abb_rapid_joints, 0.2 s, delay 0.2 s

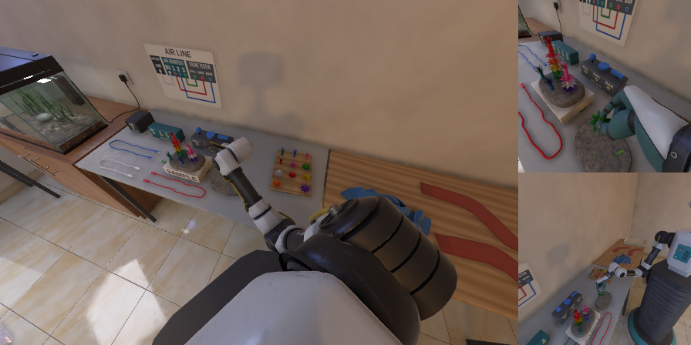R joints 16 5 101 2 -71 45, 561 -249 137, 27 38 -89, 82 -57 1, 1, tips 16 35 124, 16 57 125, 6 44 67, -10 41 60, -22 40 54. Torso joints 408. Base. Head -40 51. Camera 54 -52 705, 48 -40 -78, -64 -77 0
MoveAbsJ [16.2,5.3,100.8,2.1,-71.3,45.1], vmax, fine, tool0;
g_MoveTo 1.0;
Set_thumb [15.7,34.5,124.4];
Set_index [15.9,57.2,125.3];
Set_middle [6.2,43.9,67.4];
Set_ring [-9.6,41.4,60.2];
Set_little [-21.6,40.4,54.5];
Set_torso [408.2];
Set_base [0.0,0.0,0.0];
Set_head [-39.6,50.6];

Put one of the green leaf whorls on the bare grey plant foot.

MoveAbsJ [13.2,4.5,91.5,1.4,-58.9,44.9], vmax, fine, tool0;
g_MoveTo 0.1;
Set_thumb [15.8,38.9,123.4];
Set_index [16.9,53.4,124.0];
Set_middle [6.1,43.9,67.3];
Set_ring [-9.7,41.5,60.1];
Set_little [-21.3,40.4,54.4];
